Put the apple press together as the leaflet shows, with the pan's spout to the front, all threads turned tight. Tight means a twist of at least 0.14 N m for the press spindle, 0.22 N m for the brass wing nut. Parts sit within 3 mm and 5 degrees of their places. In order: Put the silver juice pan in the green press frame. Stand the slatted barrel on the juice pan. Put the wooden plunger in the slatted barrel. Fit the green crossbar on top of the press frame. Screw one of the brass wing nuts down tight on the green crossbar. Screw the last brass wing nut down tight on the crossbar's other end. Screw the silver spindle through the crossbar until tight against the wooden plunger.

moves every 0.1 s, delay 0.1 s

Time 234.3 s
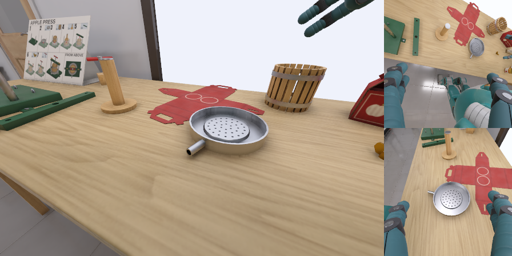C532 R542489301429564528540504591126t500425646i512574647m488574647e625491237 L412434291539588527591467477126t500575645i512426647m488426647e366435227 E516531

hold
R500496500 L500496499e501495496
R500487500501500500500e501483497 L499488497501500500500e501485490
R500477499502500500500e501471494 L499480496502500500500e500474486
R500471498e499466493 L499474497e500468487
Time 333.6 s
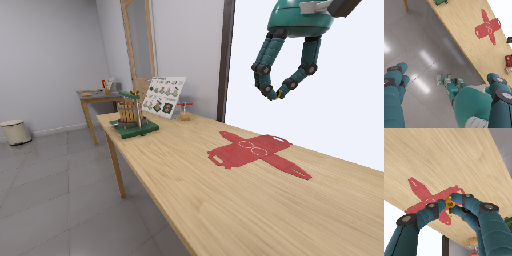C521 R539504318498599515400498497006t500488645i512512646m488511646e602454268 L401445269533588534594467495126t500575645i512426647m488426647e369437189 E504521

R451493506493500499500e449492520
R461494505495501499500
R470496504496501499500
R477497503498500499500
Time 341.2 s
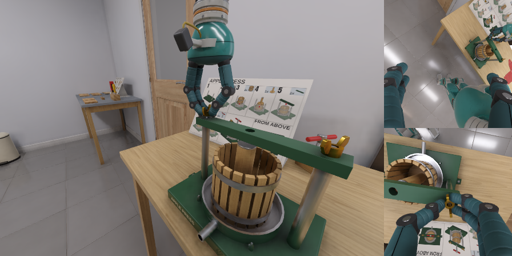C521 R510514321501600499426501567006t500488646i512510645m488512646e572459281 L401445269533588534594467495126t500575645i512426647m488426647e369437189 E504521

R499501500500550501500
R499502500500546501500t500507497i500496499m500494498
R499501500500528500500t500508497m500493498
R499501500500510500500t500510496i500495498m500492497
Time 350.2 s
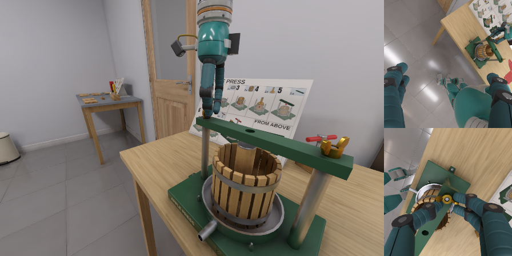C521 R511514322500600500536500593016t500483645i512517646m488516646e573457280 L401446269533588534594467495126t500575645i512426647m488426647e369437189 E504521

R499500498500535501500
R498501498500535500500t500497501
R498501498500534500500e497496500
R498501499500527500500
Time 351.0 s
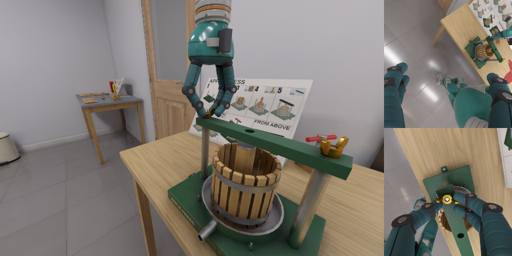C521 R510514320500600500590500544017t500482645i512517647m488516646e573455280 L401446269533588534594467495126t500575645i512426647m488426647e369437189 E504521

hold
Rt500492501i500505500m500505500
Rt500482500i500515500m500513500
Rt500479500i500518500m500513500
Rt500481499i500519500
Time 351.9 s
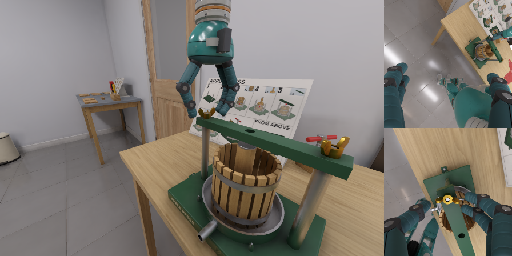C521 R510514320500600500590500543051t500464645i512535646m488530646e573455280 L401446269533588534594466495126t500575645i512426647m488426647e369437189 E504521

Rt500503500
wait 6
R500500499
hold
hold
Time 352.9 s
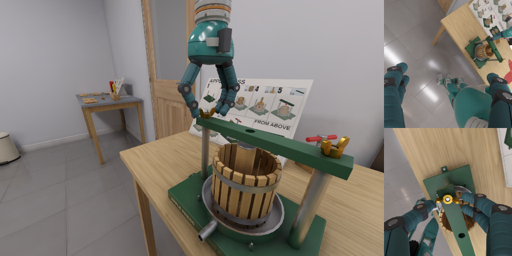C521 R510514320500600500590500543044t500469645i512530646m488530646e573455280 L401446269533588534594466495126t500575645i512426647m488426647e369437189 E504521

hold
R500489500t500501500i500499500m500499500
R501478500t500505499i500496499m500496499
R505473501501498501500t500501500i500499500m500499500
R510475502502496501500t500504500i500497500m500497500
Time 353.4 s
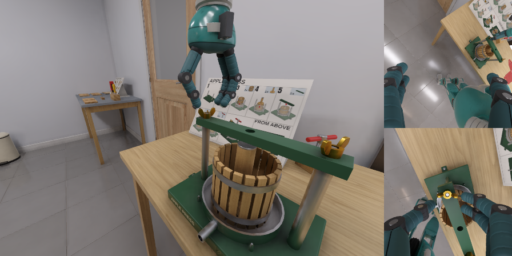C521 R510508320500600500590500543040t500472645i512529646m488528646e573453280 L401446269533588534594466495126t500575645i512426647m488426647e369437189 E504521

R518484503505493501500t500498501i500501501m500501501
R525493505509489502500
R534504506514485502500e545500485
R541511507518483501500e553503479
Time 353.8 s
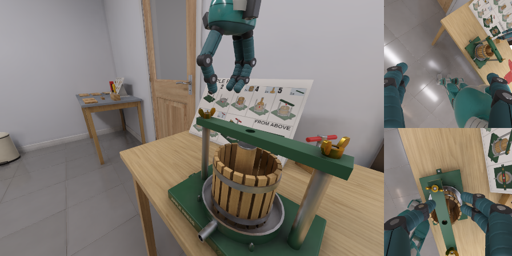C521 R519502322497599511584497555041t500471645i512529647m488529647e582450277 L401446269533588534594466495126t500575645i512426647m488426647e369437189 E504521

R545514507520482498500e552506475
R546515508520481495500
R548515509517481492500
R550517510513481488500
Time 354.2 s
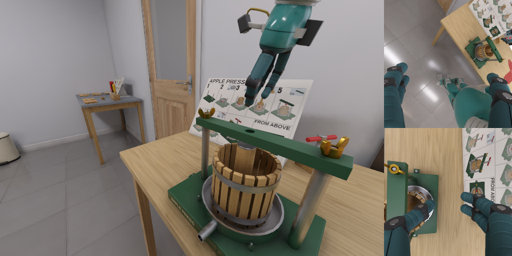C521 R539509326494592538565474572042t500470646i512529647m488529647e604452266 L401446269533588534594466495126t500575645i512426647m488426647e369437189 E504521

R552517512506481486500
R553517512499481485500e518501483
R552516513492480486500e510499490
R549514513487480487500
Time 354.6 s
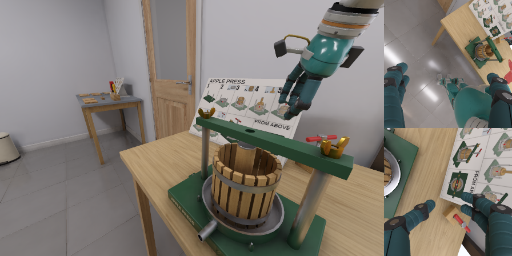C521 R563516331500591542534460585042t500470646i512529647m488529647e616455257 L401446269533588534594466495126t500575645i512426647m488426647e369437189 E504521

R547514513483481490500
R545514512480482494500
R544513512480481497500
R541512511482482499500
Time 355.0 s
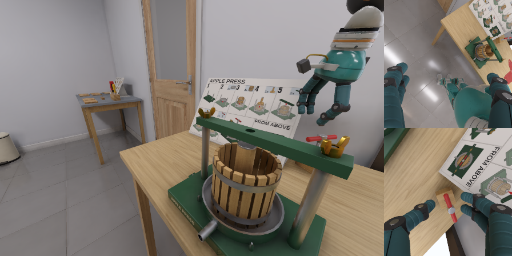C521 R583522336502599517504483598042t500470646i512529647m488529647e615457258 L401445269533588534594466495126t500575645i512426647m488426647e369437189 E504521

R533510508487485500500
R524507506492489500500
R513503504497494500500
hold
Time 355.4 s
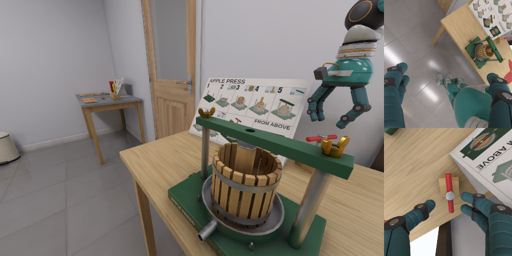C521 R596526339500600500484500599042t500470646i512529647m488529647e608462265 L401445269533588534594467495126t500575645i512426647m488426647e369437189 E504521

hold
hold
R500509501t500504500i500496500m500496500
R500518502500499500500t500504499i500496499m500496499
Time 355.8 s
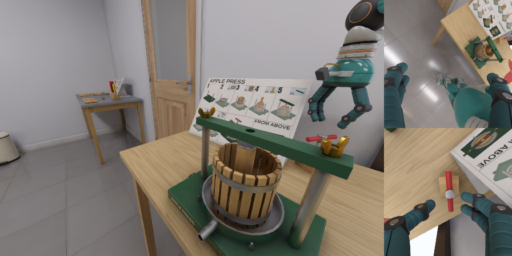C521 R597526339500600500483500599041t500470646i512529647m488529647e608462266 L401445269533588534594466495126t500575645i512426647m488426647e369437189 E504521

R501525502t500503500i500497500m500497500
R501525501t500505499i500496499m500496499
R500521500t500499500i500500501m500500501e498507502
R500514500t500499500i500500501m500500501
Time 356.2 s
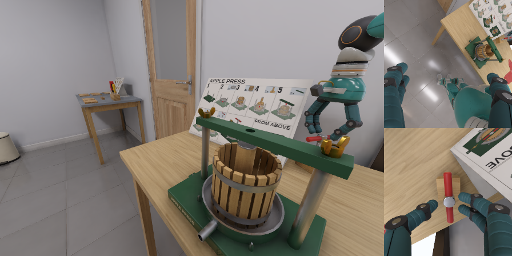C521 R597537340500600499482500598032t500475645i512524646m488524646e607467267 L401445269533588534594466495126t500575645i512426647m488426647e369437189 E504521

R500507501i500501500m500501500
R500503500
hold
hold
Rt500503500i500496500m500496500
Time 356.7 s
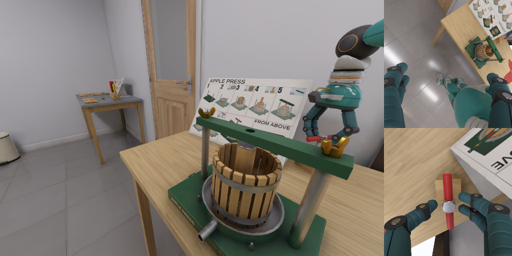C521 R597540340500600500482500598034t500474645i512525646m488525646e606469267 L401445269533588534594466495126t500575645i512426647m488426647e369437189 E504521

Rt500511500i500489500m500488500
Ri500489500
Rt500511500i500489500m500489500
Rt500503499i500497499m500497499
Rt500510496i500493497m500492497
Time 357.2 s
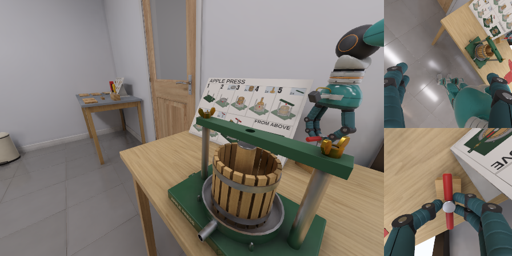C521 R597540340500600500482500598015t500483646i512515647m488515647e606468267 L401445269533588534594466495126t500575645i512426647m488426647e369437189 E504521

Rt500518491i500487494m500486493
Rt500521489i500485493m500484492
R500498500t500522489i500483493m500482492
R500488500t500521490
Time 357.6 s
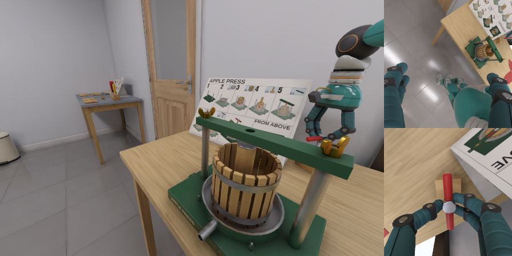C521 R597540340500600500482500598012t500485644i512514646m488514646e606469267 L401445269533588534594466495126t500575645i512426647m488426647e369437189 E504521

R500476500
R499463499500499499500
R496456498
R488454493503498499500
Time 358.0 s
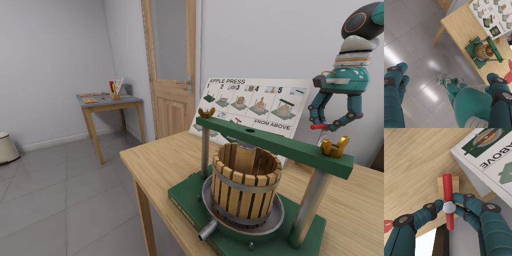C521 R596528340500600500481500598012t500485644i512514646m488514646e607464266 L401445269533588534594466495126t500575645i512426647m488426647e369437189 E504521

R479457488505496499500e513473485
R469460482508493499500
R462464478511491498500
R459467476512491498500
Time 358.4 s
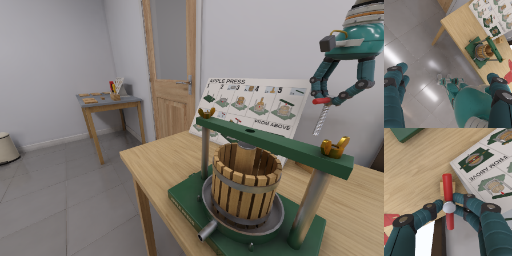C521 R583507333503599513471488595012t500485644i512514646m488514646e614451258 L401446269533588534594466495126t500575645i512426647m488426647e369437189 E504521

R457469476511491499500
R456471475508491500500
R455473475505490500500
R454477475501489500500e490484504
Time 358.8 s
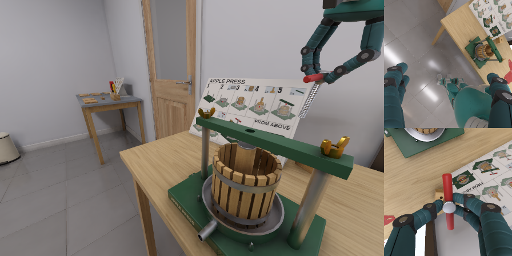C521 R564494322501596527458476588012t500485644i512514646m488514646e616444254 L401446269533588534594466495126t500575645i512426647m488426647e369437189 E504521

R452481474497489501500
R451486474492490500500
R450490474488489499500
R452498476485490499500
